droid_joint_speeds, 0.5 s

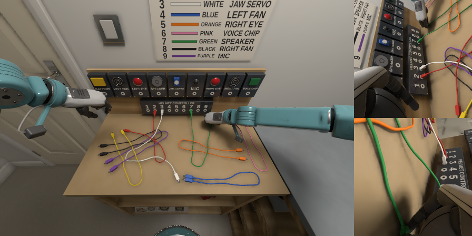R joints 98 44 -116 96 38 -19 5, 618 -179 14, 58 -16 -80, 26 97 0, 0, tips 15 36 124, 16 57 126, 6 36 72. L joints 63 67 -37 130 69 -74 -9, 490 267 196, 35 24 -91, -57 82 0, 11, tips 16 -29 124, 15 -66 126, 6 -43 74. Torso joints 239. Base. Head 0 46. Camera 177 0 494, 70 0 -72, 0 -100 0

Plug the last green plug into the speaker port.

[0.45, -0.06, -0.12, 0.25, 0.40, -0.16, -0.08, 1.00, 0.000, 0.000, 0.000, 0.000, 0.000, 0.000, 0.000, 0.000, 0.000, 0.00, 0.00, 0.00, 0.00, 0.00, 0.00, 0.00, 0.89, 0.000, 0.000, 0.000, 0.000, 0.000, 0.000, 0.000, 0.000, 0.000, 0.000, 0.000, 0.000, 0.000, 0.00, 0.00]
